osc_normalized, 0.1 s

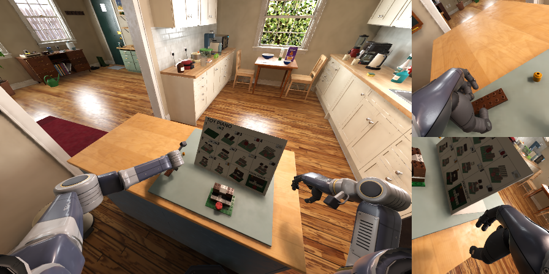R 379 -394 1014, 0 1 -100, 95 30 0, 40, tips 15 19 124, 24 74 125, 6 75 125, -10 40 66, -22 39 60. L 601 198 903, 21 -11 -97, -46 -89 0, 27, tips 17 -18 106, 16 -76 108, 6 -44 74, -10 -40 66, -21 -39 60. Base. Camera 117 -2 1555, 75 -1 -66, -1 -100 0

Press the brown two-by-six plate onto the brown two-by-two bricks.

[0.000, 0.000, 0.000, 0.000, 0.000, 0.000, 0.16, 0.000, 0.000, 0.000, 0.000, 0.000, 0.000, 0.000, 0.000, 0.000, 0.000, 0.000, 0.000, 0.000, 0.000, 0.000, 0.002, -0.002, -0.048, 0.000, 0.001, -0.006, 0.44, 0.000, 0.000, 0.000, 0.000, 0.000, 0.000, 0.000, 0.000, 0.000, 0.000, 0.000, 0.000, 0.000, 0.000, 0.000, 0.000, 0.000, 0.000]
